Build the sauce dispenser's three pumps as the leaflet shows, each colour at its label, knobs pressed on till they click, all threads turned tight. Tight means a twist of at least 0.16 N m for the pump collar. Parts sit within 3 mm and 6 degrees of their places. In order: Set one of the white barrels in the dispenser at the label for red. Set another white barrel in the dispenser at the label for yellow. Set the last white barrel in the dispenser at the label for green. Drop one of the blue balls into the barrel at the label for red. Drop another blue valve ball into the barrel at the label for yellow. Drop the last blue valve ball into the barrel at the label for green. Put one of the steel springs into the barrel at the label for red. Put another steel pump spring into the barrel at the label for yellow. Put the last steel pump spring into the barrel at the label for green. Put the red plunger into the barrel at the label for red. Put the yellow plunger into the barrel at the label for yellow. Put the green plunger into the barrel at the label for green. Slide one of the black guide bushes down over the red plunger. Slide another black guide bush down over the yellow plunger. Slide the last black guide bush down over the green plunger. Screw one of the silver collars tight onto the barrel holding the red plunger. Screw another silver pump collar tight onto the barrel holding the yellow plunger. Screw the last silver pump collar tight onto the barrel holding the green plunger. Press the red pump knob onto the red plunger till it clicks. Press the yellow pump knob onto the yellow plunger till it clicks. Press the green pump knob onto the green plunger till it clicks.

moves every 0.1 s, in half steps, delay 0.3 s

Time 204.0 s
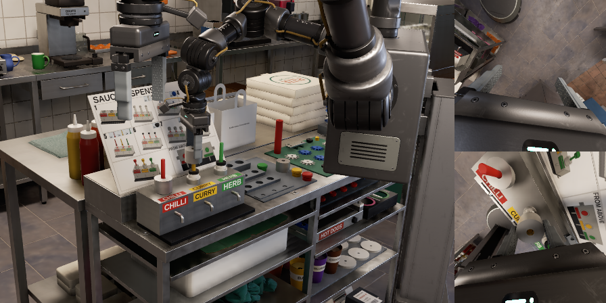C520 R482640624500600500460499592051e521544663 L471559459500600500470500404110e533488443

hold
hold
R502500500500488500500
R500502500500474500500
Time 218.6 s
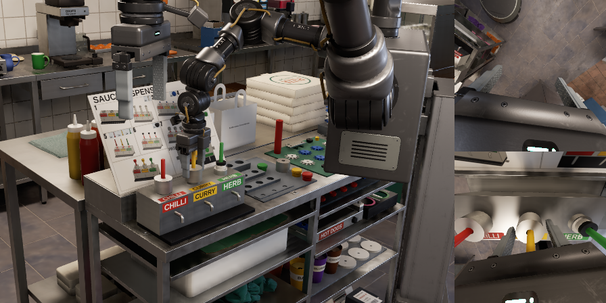C520 R481654624500600500544500590062e518548658 L471559459500600500470500404110e533487443

R502500500500376502500
R501500502500376500500e502506507
R500498500500378500500
R500500500500398500500e501508504
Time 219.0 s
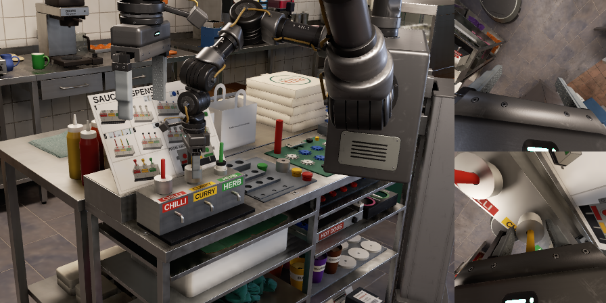C520 R481654623500600500464500593062e518547658 L471559459500600500470500404110e533487443

R498500500500428500485
R500500500500462500500
R500500500500484500500
hold
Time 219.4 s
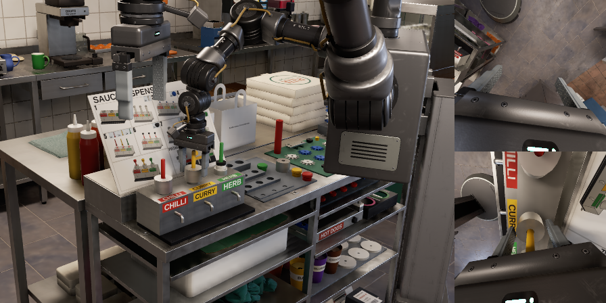C520 R481654624500600500408500540062e518548658 L471559459500600500470500404110e533487443

hold
R500500500500518500500
R500500500500548500495
R500500500500580500500
